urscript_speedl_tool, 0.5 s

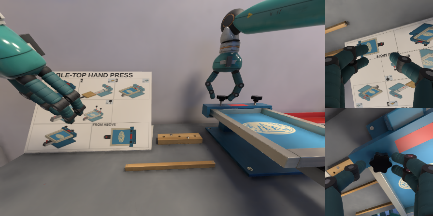R 226 74 410, -1 100 0, 93 1 -36, 41, tips 0 -30 145, 12 28 146, -12 29 147. L -210 74 219, 9 88 46, -95 -7 31, 34, tips 0 26 145, 12 -25 146, -12 -25 146. Base. Camera 1071, 0 29 96, 100 0 0

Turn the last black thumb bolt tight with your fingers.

speedl(in_tool([-0.004, 0.002, 0.000, -0.01, 0.00, -2.23]), a=5) # right
rq_move(171) # right
set_thumb([0.000, 0.000, 0.000]) # right
set_index([0.000, 0.000, 0.000]) # right
set_middle([0.000, 0.000, 0.000]) # right
speedl(in_tool([0.000, 0.000, 0.000, 0.00, 0.00, 0.00]), a=5) # left
rq_move(186) # left
set_thumb([0.000, 0.000, 0.000]) # left
set_index([0.000, 0.000, 0.000]) # left
set_middle([0.000, 0.000, 0.000]) # left
set_base([0.000, 0.000, 0.000])
